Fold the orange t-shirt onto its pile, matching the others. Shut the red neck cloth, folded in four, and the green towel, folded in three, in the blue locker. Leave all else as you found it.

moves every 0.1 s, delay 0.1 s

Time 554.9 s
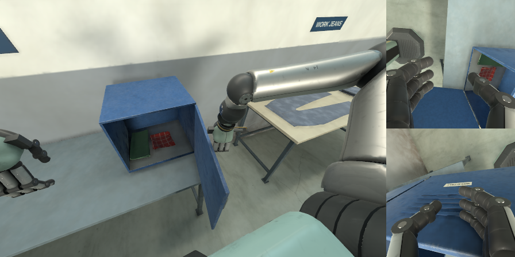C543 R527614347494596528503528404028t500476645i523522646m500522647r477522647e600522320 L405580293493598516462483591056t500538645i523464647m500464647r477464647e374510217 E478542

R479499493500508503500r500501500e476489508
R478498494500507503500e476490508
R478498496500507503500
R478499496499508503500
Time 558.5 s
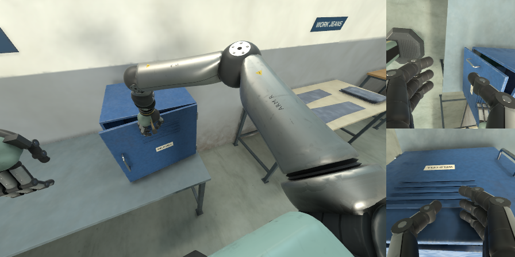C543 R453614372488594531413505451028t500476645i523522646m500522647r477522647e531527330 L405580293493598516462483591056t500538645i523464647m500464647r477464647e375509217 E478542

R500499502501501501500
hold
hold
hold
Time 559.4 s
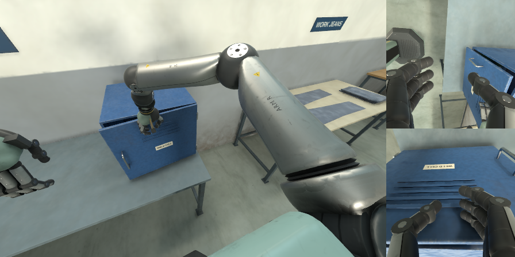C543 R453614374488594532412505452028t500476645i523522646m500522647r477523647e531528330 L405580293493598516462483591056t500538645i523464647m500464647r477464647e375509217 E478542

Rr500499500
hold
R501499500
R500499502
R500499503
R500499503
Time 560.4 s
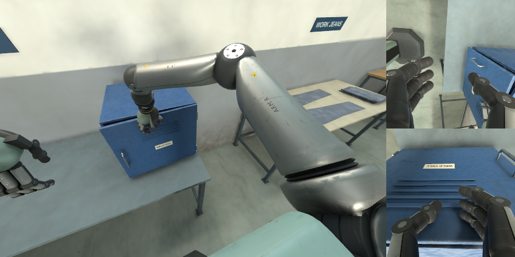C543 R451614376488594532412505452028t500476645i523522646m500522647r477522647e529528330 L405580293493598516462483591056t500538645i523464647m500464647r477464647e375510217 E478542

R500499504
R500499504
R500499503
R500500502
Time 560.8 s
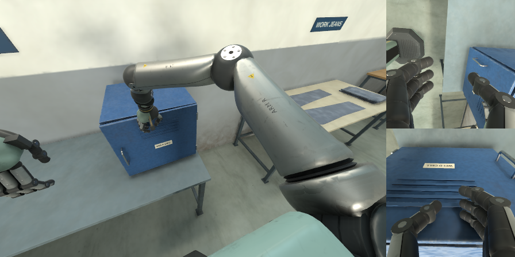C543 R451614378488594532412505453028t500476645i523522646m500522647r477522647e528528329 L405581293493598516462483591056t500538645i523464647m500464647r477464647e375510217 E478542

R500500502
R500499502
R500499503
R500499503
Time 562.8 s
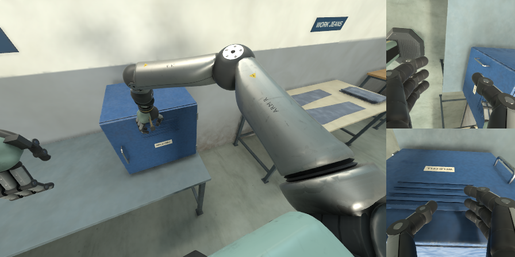C543 R453613374488594532412505453050t500466645i523533647m500533647r477535647e531527330 L405581293493598516462483591077t500548645i523453647m500453647r477453647e375509217 E478542

R518496474499494498500t500487500i500512500m500512500r500510500 Lt500513500i500488500m500488500r500489500
R519496475499492498500t500487500i500512500m500512500r500511500 Lt500514500i500488500m500489500r500489500
R521497476499490497500t500487500i500512500m500512500r500512500e519491501 Lt500511500i500489500m500489500r500489500
R523497478498490496500t500487500i500512500m500512500r500512500e518490500 Lt500513499i500489499m500489499r500488499
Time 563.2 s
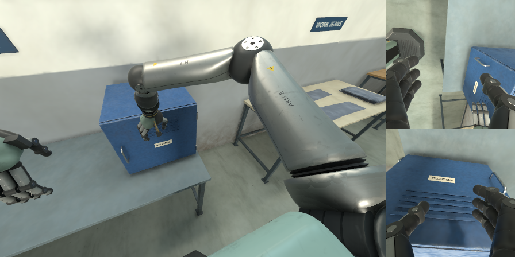C543 R460612363487595530419507443078t500452645i523547647m500547647r477547647e540523331 L405580293493598516462483591106t500562646i523438647m500439647r477439647e375510217 E478542

R524497479498490496500t500487500i500512500m500512500r500512500 Lt500512499i500491500m500488499r500488499
R525497480498490496500t500487500i500512500m500512500r500511500 Lt500511500i500492500
R526498481498490496500t500487500i500511500m500511500r500511500 Li500494500m500495500r500495500
R527497482499490497500t500487500i500511500m500511500r500511500 Lt500503500
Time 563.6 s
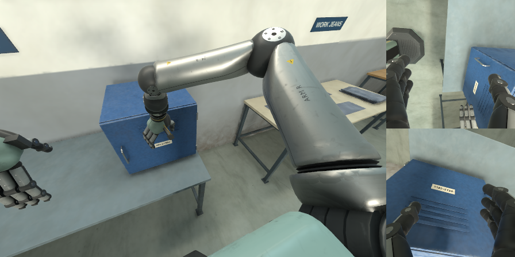C543 R472611354489596525430510429110t500436645i523564647m500564647r477563647e550520332 L405581293493598516462483591126t500576645i523427647m500426646r477426646e375510217 E478542

R528497484499491497500t500488500i500511500m500511500r500512500
R529498485499491496500t500493500m500508499
R529499486499491496500t500495500i500505500
R529499488498491497500r500501500e524496497
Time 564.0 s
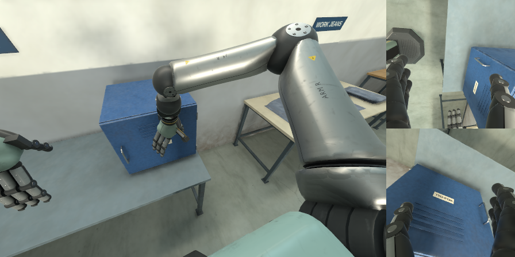C543 R483610348490597523440513421126t500426646i523573647m500573647r477574647e560519331 L405580293493598516462483591126t500575645i523426646m500426647r477426647e375510217 E478542

R529499489498492497500m500501500
R526498491499493497500
R520499493499494498500
R515499495499496499500
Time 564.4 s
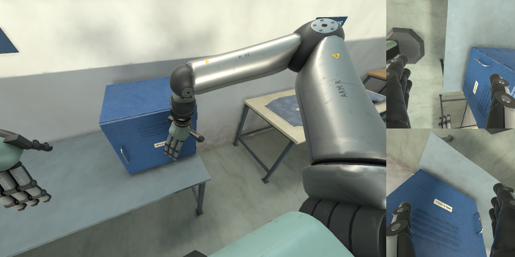C543 R494610345491598520451513414126t500425645i523575647m500574646r477574647e570518330 L405580293493598516462483591126t500575645i523426646m500426647r477426647e375510217 E478542

R509499497500498499500
hold
hold
R501499499
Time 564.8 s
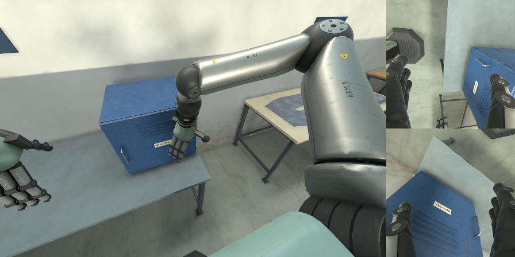C543 R496610344492598520452514414126t500425645i523575647m500574647r477574647e572518329 L405580293493598516462483591126t500575645i523426646m500426647r477426647e375510217 E478542

hold
hold
hold
hold
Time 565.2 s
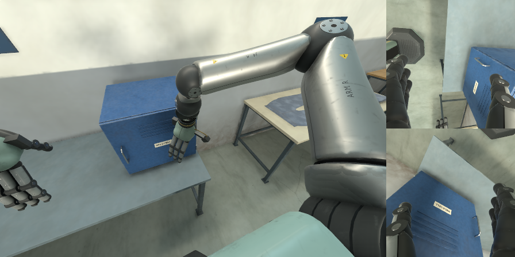C543 R496610344492598520452514414126t500425645i523575647m500574647r477574647e572518329 L405580293493598516462483591126t500575645i523426646m500426647r477426647e375510217 E478542

hold
hold
R501500499
hold
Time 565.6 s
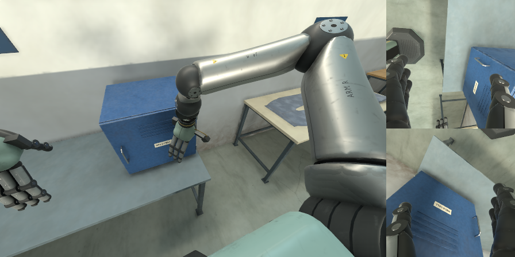C543 R496610344492598520452514414126t500425645i523575647m500574647r477574647e572518329 L405580293493598516462483591126t500575645i523426646m500426647r477426647e375510217 E478542

done
